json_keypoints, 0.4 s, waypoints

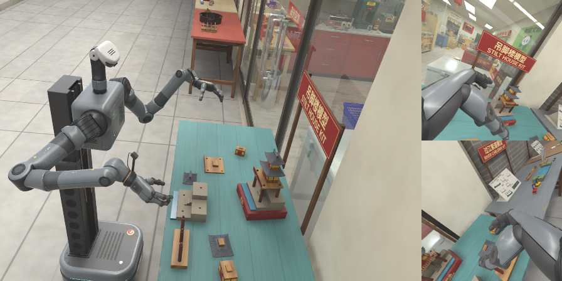R 428 -398 326, 73 50 -46, 48 -86 -17, 63, tips 17 6 124, 27 85 125, 6 86 125, -13 40 67. L 566 297 420, 26 -88 -41, -97 -22 -13, 96, tips 17 13 122, 29 -106 124, 6 -107 125, -18 -107 121. Base. Camera 561 -1429 1273, 2 84 -55, 99 5 11
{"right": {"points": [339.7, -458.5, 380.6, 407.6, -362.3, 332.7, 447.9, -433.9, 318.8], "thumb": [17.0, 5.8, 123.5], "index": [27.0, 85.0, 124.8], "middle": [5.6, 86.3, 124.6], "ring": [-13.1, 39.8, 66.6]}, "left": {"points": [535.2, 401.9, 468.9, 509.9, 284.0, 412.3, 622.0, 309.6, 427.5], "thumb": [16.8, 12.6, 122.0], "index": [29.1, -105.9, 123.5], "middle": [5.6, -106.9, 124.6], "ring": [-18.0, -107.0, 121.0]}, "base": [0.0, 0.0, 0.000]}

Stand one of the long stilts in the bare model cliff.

{"right": {"points": [396.0, -516.0, 268.0, 479.1, -443.8, 213.8, 501.7, -489.4, 211.7], "thumb": [17.0, 22.5, 123.7], "index": [25.9, 68.8, 124.9], "middle": [5.6, 68.9, 124.7], "ring": [-12.9, 39.9, 66.5]}, "left": {"points": [535.3, 401.5, 468.6, 510.0, 283.5, 412.1, 622.1, 309.1, 427.3]}}
